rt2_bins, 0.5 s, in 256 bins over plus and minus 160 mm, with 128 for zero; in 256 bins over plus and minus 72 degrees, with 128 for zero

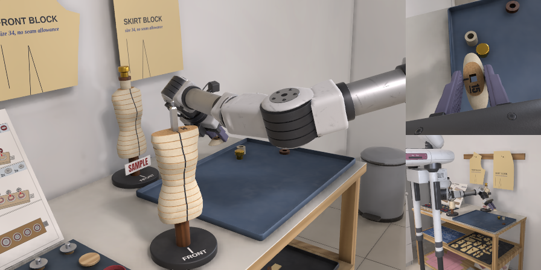R 864 80 854, 15 -70 -70, -98 -21 0, 30. Base. Camera 25 830 1213, 74 -61 -30, -65 -76 -5

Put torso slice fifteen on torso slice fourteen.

0 117 139 185 129 128 164 192 128 128 128
